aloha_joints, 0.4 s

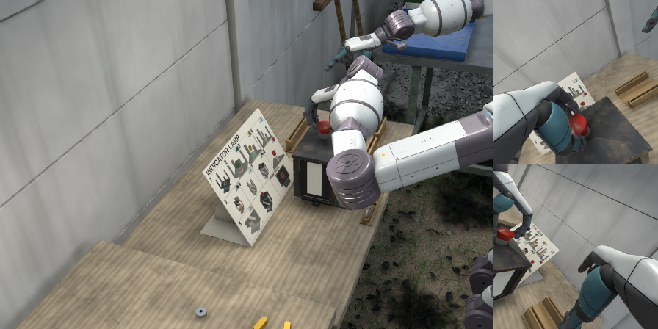R joints 74 80 -69 118 58 -25 24, 675 -332 1088, 38 16 -91, 80 44 41, 77, tips 21 -9 153, 21 124 154, 9 54 93. L joints 82 30 -76 117 34 -93 78, 651 -29 1045, 5 -1 -100, -100 0 -5, 44, tips 21 -25 153, 34 -90 155, 9 -89 155. Torso joints 533. Base. Camera 170 1526 2029, 37 -73 -57, -91 -41 -6
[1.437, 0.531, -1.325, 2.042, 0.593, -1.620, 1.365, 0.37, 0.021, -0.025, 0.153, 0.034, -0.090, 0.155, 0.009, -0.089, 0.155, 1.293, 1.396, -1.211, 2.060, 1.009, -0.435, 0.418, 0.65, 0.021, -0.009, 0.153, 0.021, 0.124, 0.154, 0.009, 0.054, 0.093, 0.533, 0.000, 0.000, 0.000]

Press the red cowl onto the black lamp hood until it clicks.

[1.435, 0.533, -1.326, 2.044, 0.592, -1.619, 1.366, 0.38, 0.021, -0.024, 0.153, 0.034, -0.091, 0.155, 0.009, -0.091, 0.155, 1.255, 1.380, -1.237, 2.214, 0.918, -0.492, 0.301, 0.57, 0.021, 0.000, 0.154, 0.021, 0.114, 0.156, 0.008, 0.054, 0.092, 0.533, 0.000, 0.000, 0.000]
